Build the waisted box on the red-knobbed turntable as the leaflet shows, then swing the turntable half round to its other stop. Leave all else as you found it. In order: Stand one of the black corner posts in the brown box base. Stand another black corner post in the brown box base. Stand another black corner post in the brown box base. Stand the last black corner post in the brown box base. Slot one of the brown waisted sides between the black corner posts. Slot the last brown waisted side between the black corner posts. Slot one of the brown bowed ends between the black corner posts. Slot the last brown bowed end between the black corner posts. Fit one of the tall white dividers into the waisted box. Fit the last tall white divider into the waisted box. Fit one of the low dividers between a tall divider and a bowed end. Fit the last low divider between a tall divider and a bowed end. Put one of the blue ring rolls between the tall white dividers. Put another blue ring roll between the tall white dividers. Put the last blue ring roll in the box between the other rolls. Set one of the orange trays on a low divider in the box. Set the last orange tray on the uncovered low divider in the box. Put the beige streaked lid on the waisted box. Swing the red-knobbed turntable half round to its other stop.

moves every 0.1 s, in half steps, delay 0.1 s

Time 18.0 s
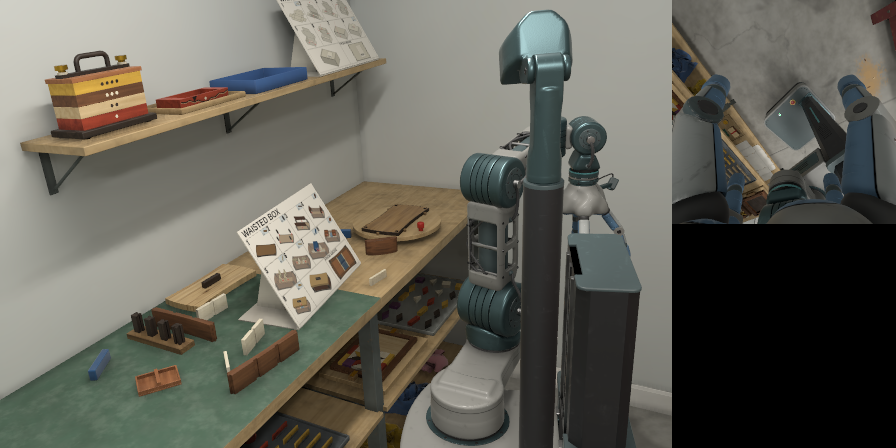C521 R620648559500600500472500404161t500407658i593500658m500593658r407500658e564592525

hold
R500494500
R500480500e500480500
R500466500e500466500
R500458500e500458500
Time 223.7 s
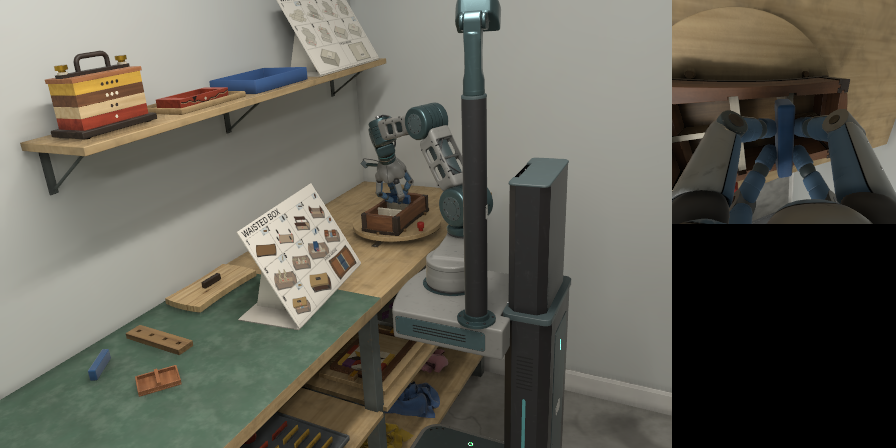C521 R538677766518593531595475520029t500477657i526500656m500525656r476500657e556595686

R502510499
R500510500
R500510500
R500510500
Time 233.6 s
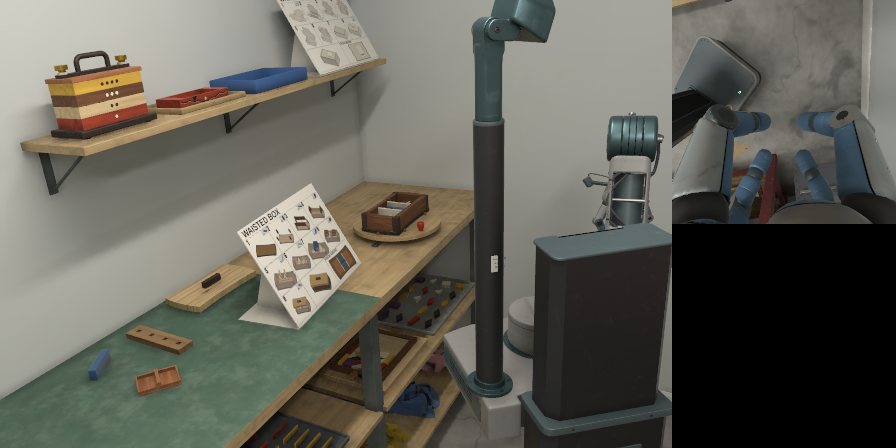C521 R667668618500600500600500509051t500465657i535500657m500535657r465500658e642586550

R500500500 B443495565
B450496557
B458497545
R503500501 B468498534
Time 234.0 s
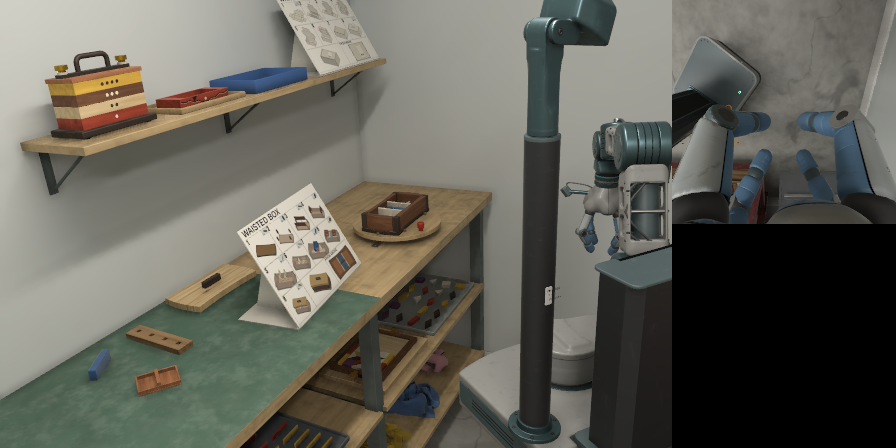C521 R653668607500600500596500528051t500465657i535500657m500535657r465500658e641586536

B479498521
R501502502 B491498508
R501502502
hold
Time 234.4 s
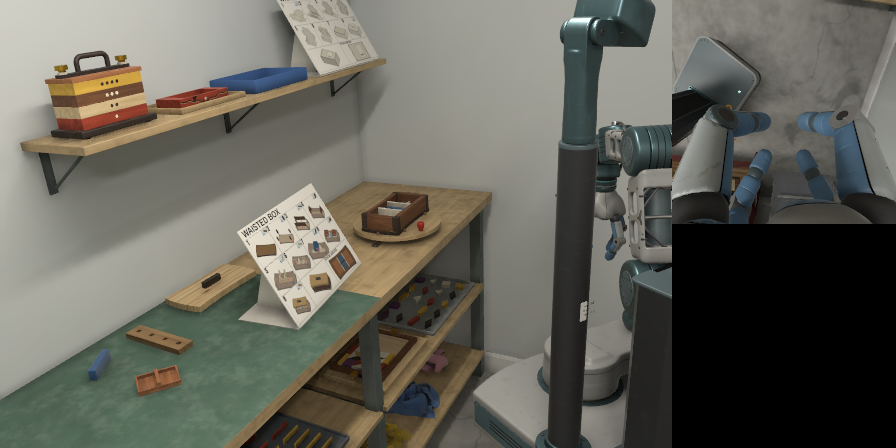C521 R650668602500600500594500533051t500465657i535500657m500535657r465500658e642586533

hold
hold
hold
B500500500
B504500503
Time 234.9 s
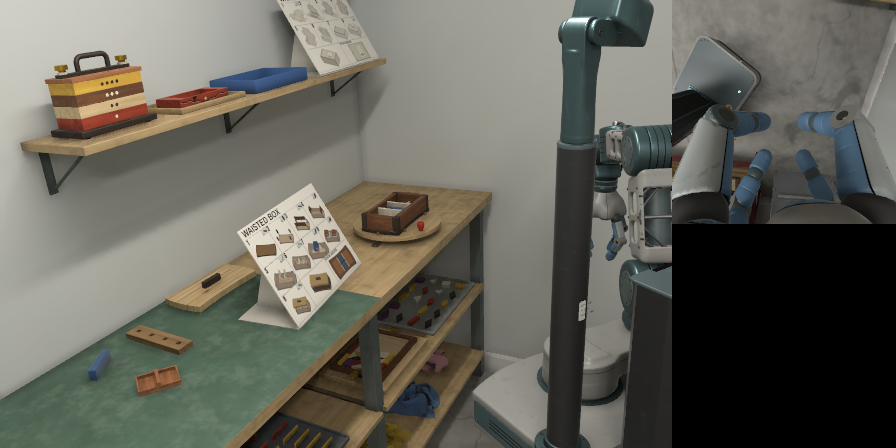C521 R650668603500600500594500533051t500465657i535500657m500535657r465500658e642586533

B513500510
B523500521
B533501533
R497500502 B541502542
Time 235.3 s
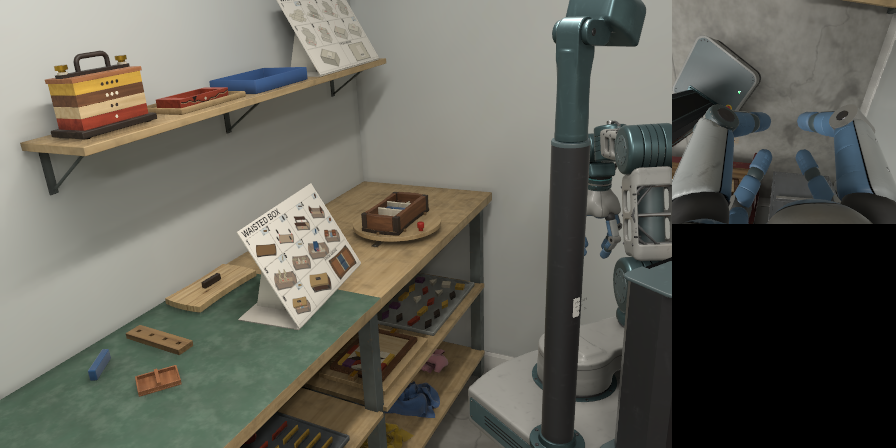C521 R644668610499600500593500536051t500465657i535500657m500535657r465500658e636586542

B549503546
B555503549
B561504552
B565504555
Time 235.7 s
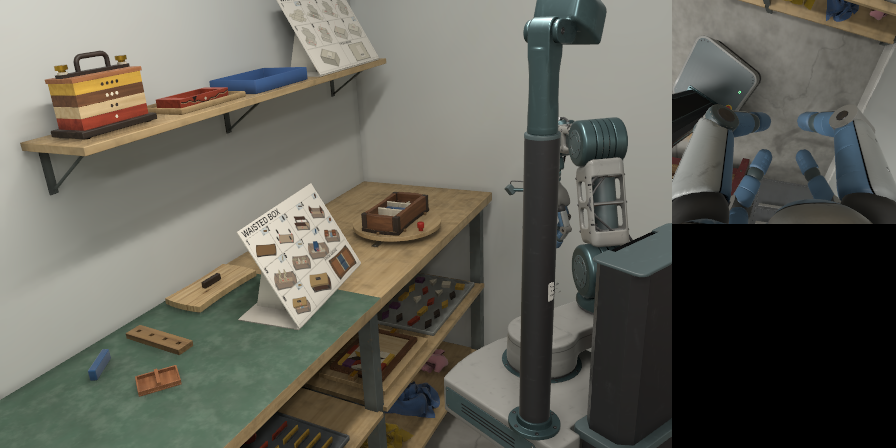C521 R617668634500600500588500548051t500465657i535500657m500535657r465500658e617586567

B567505556
B568505555
B567505554
B565504550
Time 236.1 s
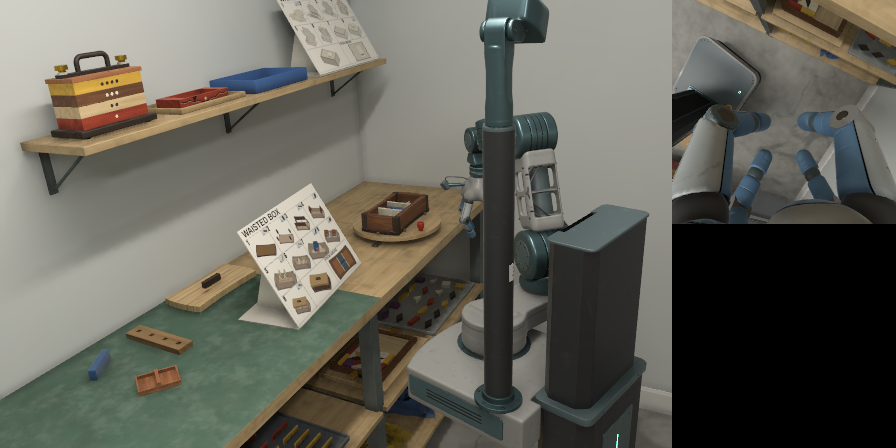C521 R576668659500600500578500562051t500465657i535500657m500535657r465500658e588586594

B561504546
B555504542
B549503537
B542503529
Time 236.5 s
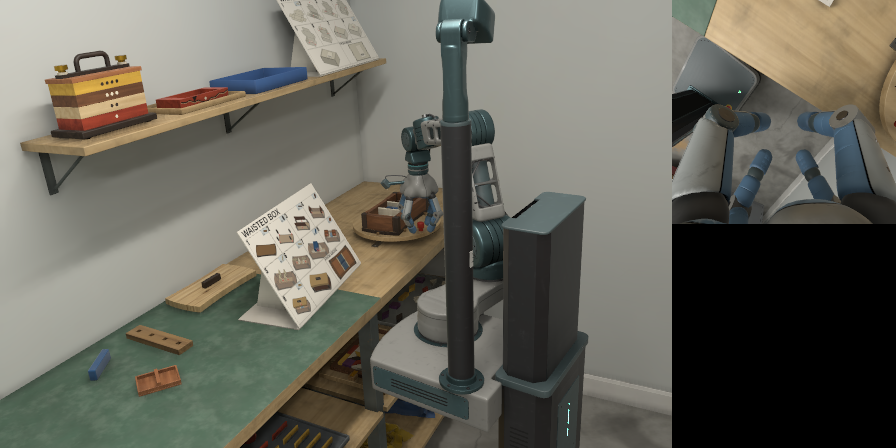C521 R538668676500600500568500573051t500465657i535500657m500535657r465500658e561586612

B533502523
B524502516
B514502508
R504500500
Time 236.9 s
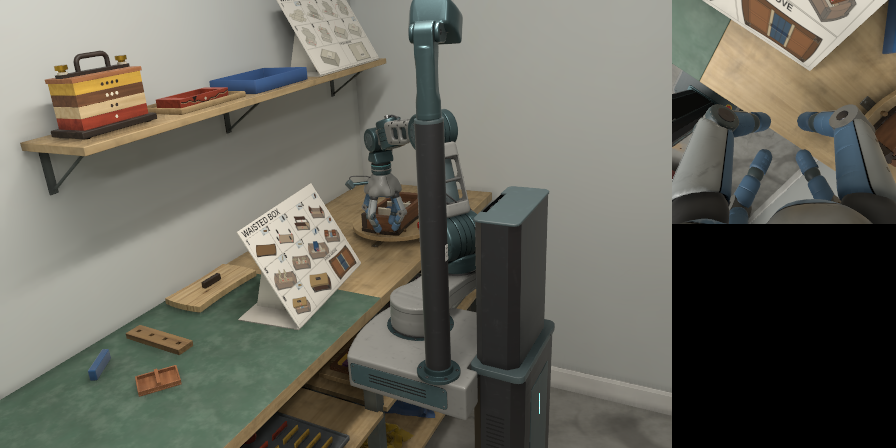C521 R519668682500600500563500578051t500465657i535500657m500535657r465500658e548586619

hold
hold
hold
hold
